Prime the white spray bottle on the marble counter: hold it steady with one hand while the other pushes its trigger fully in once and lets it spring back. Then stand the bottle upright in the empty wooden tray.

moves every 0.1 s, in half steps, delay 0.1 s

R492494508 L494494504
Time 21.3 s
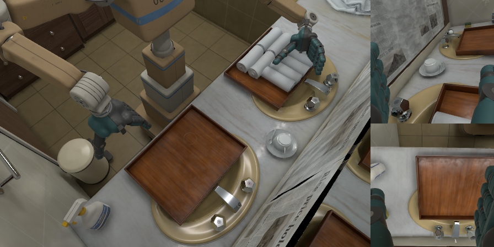C562 R436687338500600501568499573156t500404681i543593684m514593684r486593684l457593684e369600383 L626717439465507407409521536157t500597680i543407683m514407683r486407683l457407683e578674523

E510495
R490494508 E533484
E559472
E573466
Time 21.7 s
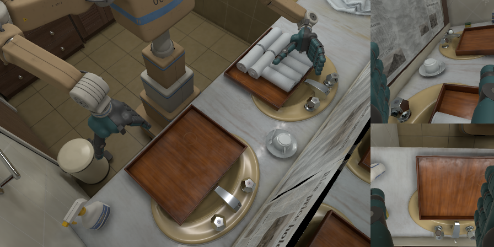C562 R436687338500600501568499573156t500404681i543593684m514593684r486593684l457593684e368601383 L626717439465507407409521536157t500597680i543407683m514407683r486407683l457407683e578674523

E565469
hold
hold
hold
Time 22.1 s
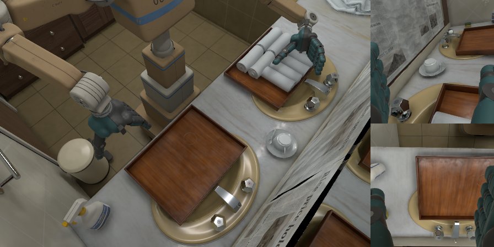C562 R436687338500600501568499573156t500404681i543593684m514593684r486593684l457593684e368601383 L626717439465507407409521536157t500597680i543407683m514407683r486407683l457407683e578674523

hold
hold
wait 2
R486514491499506491500t500504500i500496500m500496500r500496500l500496500 L489474490502506501500
R480536472499512483500t500509500i500490500m500490500r500490500l500490500 L483452474506514500500
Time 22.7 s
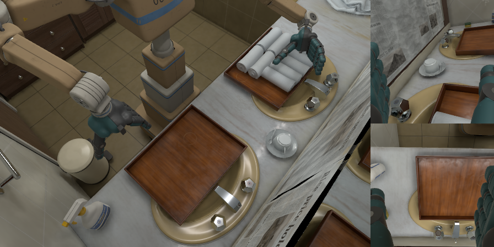C562 R436687338500600501568499573156t500404681i543593684m514593684r486593684l457593684e368601383 L626717439465507407409521536157t500597680i543407683m514407683r486407683l457407683e578674523

R472552457498516474500t500511500i500488500m500488500r500488500l500488500e503484503 L475432460511518499500
R466562449493516468500t500510499i500489499m500489499r500489499l500489499e496502505 L471422455515520499500
R463560452489516469500t500510499i500489500m500489500r500489500l500489500e490510505 L468422456516518497500
R463556458487516470500t500510499i500489500m500489500r500489500l500489500e478528510 L467422458516518497500
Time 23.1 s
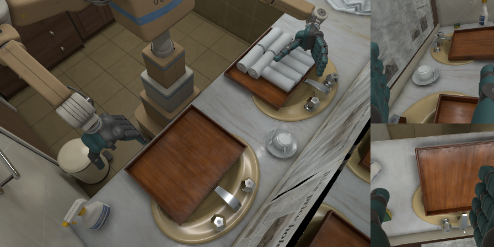C562 R433699329517599499574488566141t500414681i543581684m514581684r486581684l457581684e368598384 L621705430454514413414518548157t500597680i543407683m514407683r486407683l457407683e579673522

R461552466484516472500t500510499i500488500m500488500r500488500l500488500e475530513 L467422460518516497500
R459550472480518470500t500511500i500489500m500489500r500489500l500489500e467538517 L466416455518516495500
R457544477478520472500t500511500i500489500m500489500r500489500l500489500 L462414456521514494500
R456538486477520474500t500511500i500495500m500495500r500495500l500495500 L459416457521510494500
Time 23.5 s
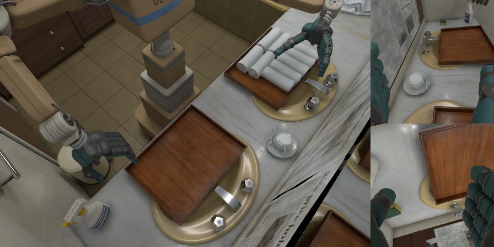C562 R426712319538592486578477558117t500425681i543568684m514568684r486568684l457568684e363604387 L614688420444527422422512561157t500597680i543407683m514407683r486407683l457407683e581668517

R457532490476520477500t500504500i500496500m500496500r500496500l500496500 L459416457521508492500
R458528495475522479500t500504500i500498500m500498500r500498500l500498500 L459416459522508490500
R461522498475524481500t500500499i500500499m500500499r500500499l500500499 L458416461520504490500
R462518500475526486500t500507500i500497500m500497500r500497500l500497500 L455420462520502490500
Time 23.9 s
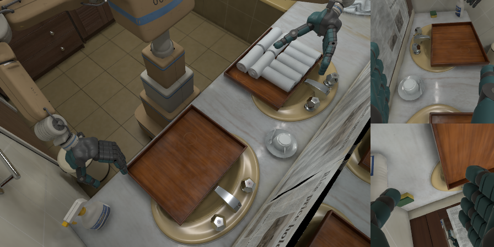C562 R419720315549581468581472551104t500432681i543562684m514562684r486562684l457562684e354614393 L606673411441541431426506567157t500597680i543407683m514407683r486407683l457407683e582661507

R468512502478526489500t500502500i500499500m500499500r500499500l500499500 L465434472517502493500
R476508503482524490500t500506500i500497500m500497500r500497500l500497500 L475452481510500495500
R480506504485522493500t500501500i500499500m500499500r500499500l500499500 L483466488508498496500
R478506503485526495500i500500501m500500501r500500501l500500501e483554534 L489476494505500497500
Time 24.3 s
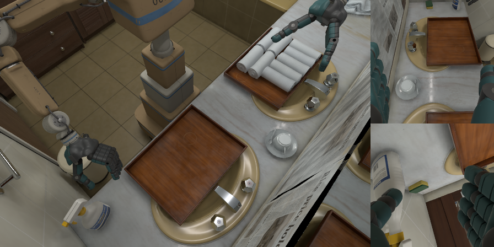C562 R412726312548568444587470538099t500436680i543560683m514560683r486560683l457560683e347625402 L597658403443556439427501568157t500597680i543407683m514407683r486407683l457407683e582654499

R479510501484530497500i500501500m500501500r500501500l500501500e484572541
R482514498486534498500
R489518496487536500500
R496520492491538503500
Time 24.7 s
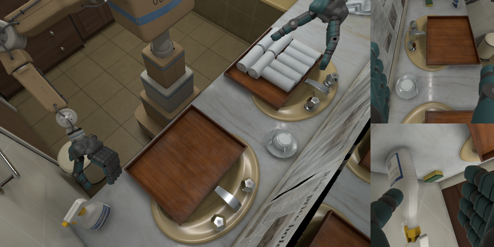C562 R408730311535559428593470521098t500437680i543560684m514560684r486560684l457560684e344639410 L596655402444558441427500568157t500597680i543407683m514407683r486407683l457407683e582652496

R503520490496536505500
R509520486499536508500
R509520484503536511500
R509518484506536513500
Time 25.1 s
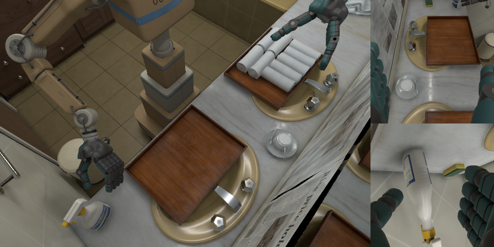C562 R408735307511557419597475496098t500437680i543561683m514561683r486561683l457561683e349660415 L596655402444558440427500568157t500597680i543407683m514407683r486407683l457407683e582652496

R507514485510534514500
R506508487512534514500
R504502489512532514500
R500496494510528514500
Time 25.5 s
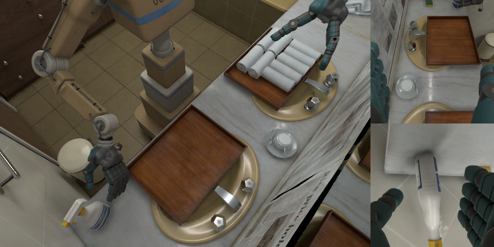C562 R410739303484563424594486469098t500437680i543561683m514561683r486561683l457561683e363676412 L596655402444558440427500568157t500597680i543407683m514407683r486407683l457407683e582652496

R497494497507522511500
R497492501504514506500
L496496505
hold
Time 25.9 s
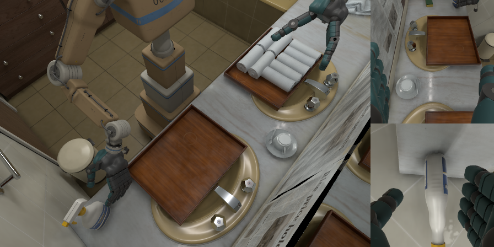C562 R409740302467566432589496454098t500437680i543561683m514561683r486561683l457561683e373682407 L596655402444558440427500568157t500597680i543407683m514407683r486407683l457407683e582653497

hold
hold
hold
L501496504
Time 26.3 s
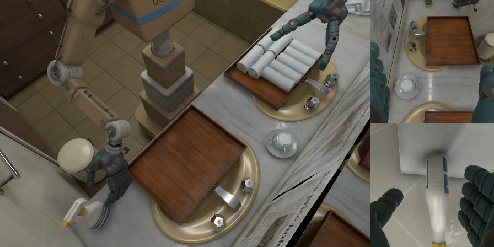C562 R409739302467566432588496453098t500437680i543561683m514561683r486561683l457561683e373682407 L596655402444558440427500568157t500597680i543407683m514407683r486407683l457407683e582653497

R499492504 L500494506
hold
hold
hold
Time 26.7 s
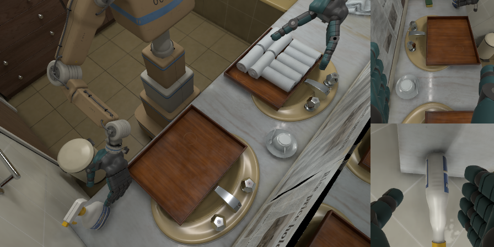C562 R409739302467566432588496454098t500437680i543561683m514561683r486561683l457561683e373682407 L596655402444558440427500568157t500597680i543407683m514407683r486407683l457407683e582652497

hold
R495502484t500506500i500494500m500494500r500494500l500494500
R489510463t500511500i500489500m500489500r500489500l500489500
R485516443t500504500i500498500m500498500r500498500l500498500
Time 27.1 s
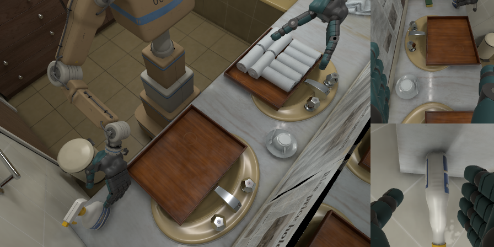C562 R408740299467566432588496453094t500438680i543558683m514558683r486558683l457558683e374682406 L596655402444558440427500568157t500597680i543407683m514407683r486407683l457407683e582652497

R481518435499498502500t500514499i500495500m500495500r500495500l500495500
R477514434t500503500i500497500m500497500r500497500l500497500
R475510441500500500500t500505500i500495500m500495500r500495500l500495500 L498496506
R478504451t500504500i500498500m500498500r500498500l500498500
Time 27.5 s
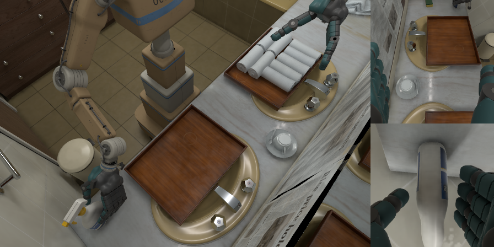C562 R404745285467565432589497454079t500447680i543552684m514552683r486552683l457552683e380682399 L596655402444558440427500568157t500597680i543407683m514407683r486407683l457407683e582653497

R481500462t500514499i500495500m500495500r500495500l500495500
R484498472t500501500i500498500m500498500r500498500l500498500
R487498477t500498500
hold
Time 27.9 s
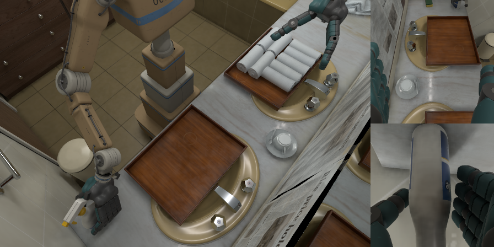C562 R400746276467566432588497453070t500453680i543549684m514549684r486549684l457549684e385680394 L596655402444558440427500568157t500597680i543407683m514407683r486407683l457407683e582653497

R498494499
R499494504
hold
Rt500503500i500497500m500497500r500497500l500497500
Rt500509500i500492500m500492500r500492500l500492500
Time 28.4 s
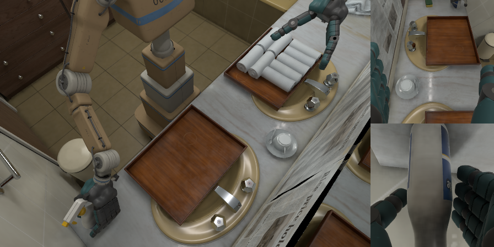C562 R400746275467565432589497454074t500449680i543549684m514549684r486549684l457549684e386680393 L596655402444558440427500568157t500597680i543407683m514407683r486407683l457407683e582653497

Rt500512500i500488500m500488500r500488500l500488500
Rt500512500i500488500m500488500r500488500l500488500
Rt500512500i500488500m500488500r500488500l500488500
Rt500512500i500488500m500488500r500488500l500488500
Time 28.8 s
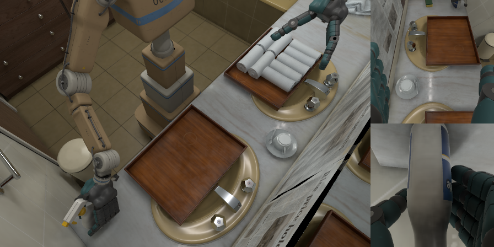C562 R400746275467565432589497454053t500458680i543537684m514537684r486537684l457537684e386680393 L596655402444558441427500568157t500597680i543407683m514407683r486407683l457407683e582653497

Rt500501500i500499500m500499500r500497500l500497500
Rt500511498i500497499m500497499r500497499l500497499
Rt500523493i500494497m500494497r500493497l500493497
Rt500532489i500489496m500489496r500488496l500488496
Rt500530490
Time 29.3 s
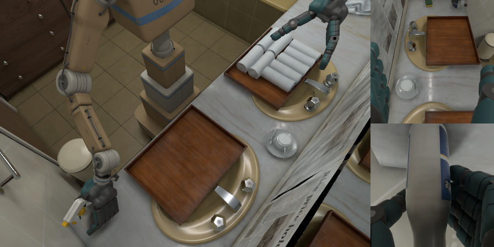C562 R399746275467565432589497454048t500460681i543534684m514534684r486534684l457534684e386680393 L596655402444558440427500568157t500597680i543407683m514407683r486407683l457407683e582653497

Rt500530490i500487497m500487497r500486497l500487497
Rt500529491i500486497m500486497
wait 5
R501494504
hold
hold
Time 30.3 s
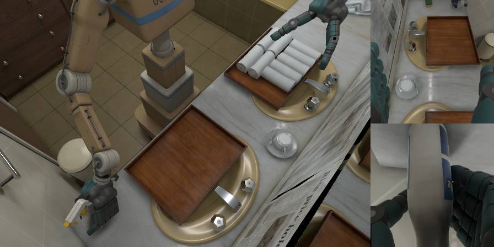C562 R400746275467566432589497454046t500462680i543534684m514534684r486534684l457534683e386680393 L596655402444558441427500568157t500597680i543407683m514407683r486407683l457407683e582653497

R501480504
R501462504
R500434500
R501416503
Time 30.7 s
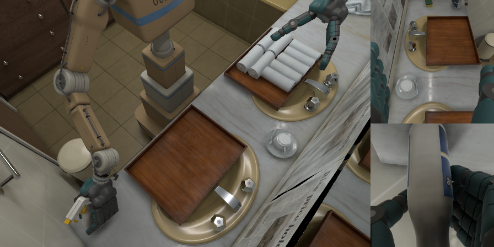C562 R400742275467566432589497454046t500462680i543534684m514534684r486534684l457534684e384679393 L596655402444558441427500569157t500597680i543407683m514407683r486407683l457407683e582653497

R501438504
R501470503
R499490502
hold
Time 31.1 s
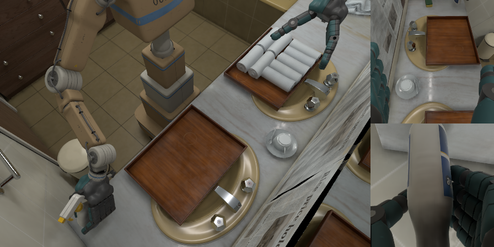C562 R400734275467565432589497454046t500462680i543534684m514534684r486534684l457534684e380674392 L596655402444558440427500568157t500597680i543407683m514407683r486407683l457407683e582653497

R501488504500498500500
R502476507500490500500
R506462513500480500500
R519454527501470498500
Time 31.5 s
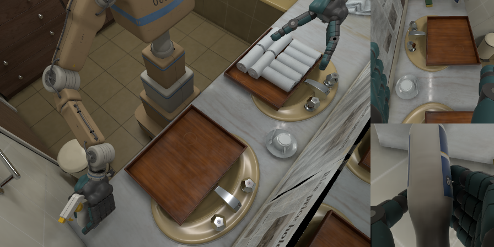C562 R400732275470565430591497458046t500462680i543534684m514534684r486534684l457534684e378673392 L596655402444558441427500569157t500597680i543407683m514407683r486407683l457407683e582653497

R535450541501464498500
R550454552502464501500
R564458563502464501500
R572464570503464499500
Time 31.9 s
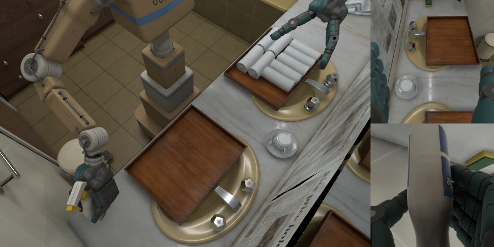C562 R409723284489565425599497483046t500462680i543534684m514534684r486534684l457534684e364662396 L596655402444558441427500569157t500597680i543407683m514407683r486407683l457407683e582653497

R575468573501466498500
R576472575500470500500
R578472576502470501500
R578472576503468499500
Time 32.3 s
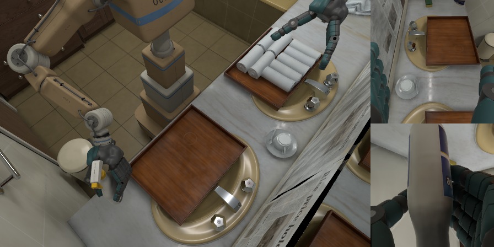C562 R426718300508565424600497508046t500462680i543534684m514534684r486534684l457534684e357654399 L596655402444558441427500569157t500597680i543407683m514407683r486407683l457407683e582652497

R577472574503468499500
R575472573502470501500
R579472574502470501500
R578472576503468499500
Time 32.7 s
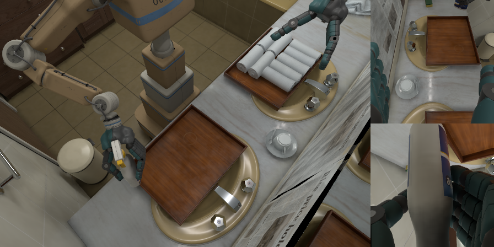C562 R443713315525565428595498531046t500462680i543534684m514534684r486534684l457534684e354651401 L596655402444558441427500569157t500597680i543407683m514407683r486407683l457407683e582653497

R576472575503468499500
R576472575501468498500
R579472574501468498500
R577472574502468501500
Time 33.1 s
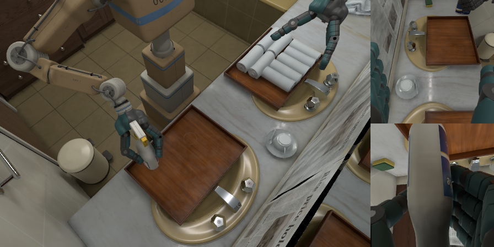C562 R460709331541565436585497552046t500462680i543534684m514534684r486534684l457534684e355655402 L596655402444558441427500569157t500597680i543407683m514407683r486407683l457407683e582653497

R579472574502464501500
R579472574503462499500
R575472573503464499500
R575472573503462499500
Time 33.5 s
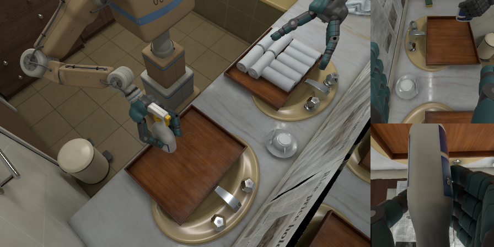C562 R477704347556565449569497572046t500462680i543534684m514534684r486534684l457534684e359665404 L596655402444558441427500568157t500597680i543407683m514407683r486407683l457407683e582653497

R578472572503460499500
R578472572503462499500
R580472572502462501500
R578472572502462501500
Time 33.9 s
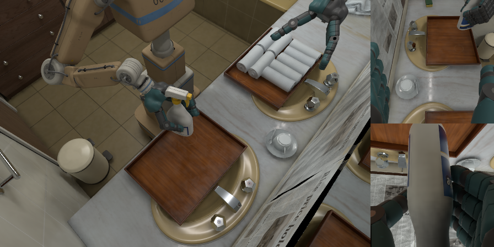C562 R494700362568565467546497589046t500462680i543534684m514534684r486534684l457534684e370678405 L596655402444558441427500568157t500597680i543407683m514407683r486407683l457407683e582653497

R577472574503460499500
R577472574504460499500
R578472572504462501500 L495496503
R580472572502462501500 L482498496
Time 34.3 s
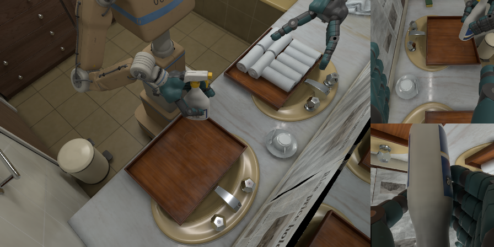C562 R511695377575565488519497598046t500462680i543534684m514534684r486534684l457534684e390693407 L596655402444558441427500568157t500597680i543407683m514407683r486407683l457407683e582653497

R580472572502460501500 L466500487
R576472571502462501500 L451502478
R573472568502464501500 L442502473
R559476557502470501500 L440504472
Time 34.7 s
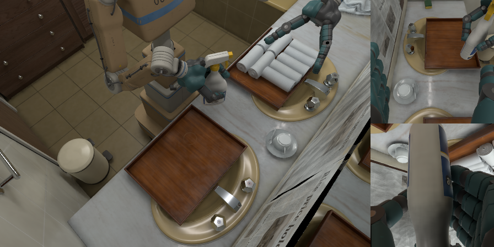C562 R529691392575566510490497599046t500462680i543534684m514534684r486534684l457534684e420703412 L588656398444558440427500568157t500597680i543407683m514407683r486407683l457407683e579656495

R546480545500476500500 L441502474
R523486526500486500500 L449500477
L459500483
L475500492
